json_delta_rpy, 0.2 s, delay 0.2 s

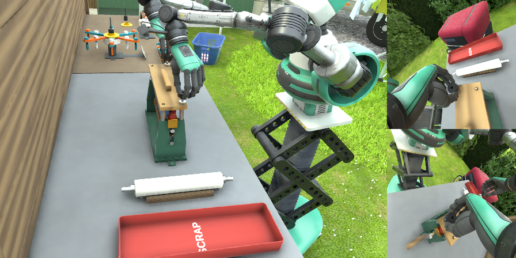R 557 -149 251, 1 0 -100, -56 83 -1, 23, tips 15 27 124, 21 65 125, 4 67 125, -13 60 121, -28 63 110. L 560 153 252, 1 0 -100, 39 -92 0, 24, tips 15 -29 124, 21 -69 125, 4 -68 125, -12 -64 122, -28 -66 109. Base. Camera 741 958 664, -23 -80 -55, -97 22 8

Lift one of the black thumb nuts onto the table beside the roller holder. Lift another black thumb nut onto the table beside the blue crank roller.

{"right": {"position": {"x": -0.9, "y": -6.4, "z": 7.3}, "rotation": {"roll": 0.0, "pitch": 0.0, "yaw": -2.5}, "grip": 0.09}, "left": {"position": {"x": -1.3, "y": 6.0, "z": 7.6}, "rotation": {"roll": -0.1, "pitch": 0.1, "yaw": -3.5}, "grip": 0.09}}
